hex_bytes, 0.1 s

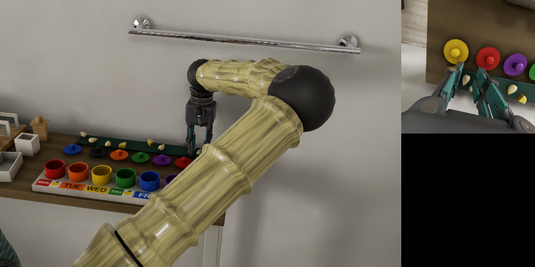R 27 670 1112, 0 100 0, -98 0 21, 31. Camera 714, 2 49 87, 100 -5 0

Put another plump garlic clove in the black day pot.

7FE80082C7FF80180FB98
